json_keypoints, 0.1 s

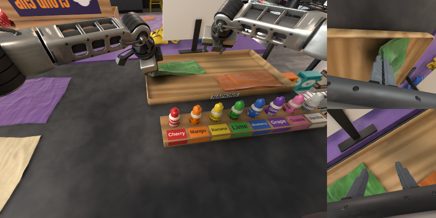R 667 -298 93, 60 -22 -77, -34 -94 0, 58. L 601 -48 57, 43 -26 -86, 89 -1 45, 2. Base. Head -8 48. Camera 118 -11 367, 66 -9 -74, -14 -99 0
{"right": {"points": [595.2, -271.9, 185.6, 680.6, -261.7, 93.3, 653.8, -334.6, 93.2]}, "left": {"points": [549.2, -16.2, 160.5, 610.7, -47.6, 61.7, 591.0, -47.4, 51.9]}, "base": [0.0, 0.0, 0.000], "head": [-0.138, 0.837]}

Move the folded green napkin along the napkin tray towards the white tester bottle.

{"right": {"points": [595.1, -271.9, 185.6, 680.5, -261.7, 93.4, 653.7, -334.7, 93.2]}, "left": {"points": [537.1, -15.5, 148.0, 601.7, -46.9, 51.3, 584.2, -46.7, 41.7]}, "head": [-0.141, 0.835]}
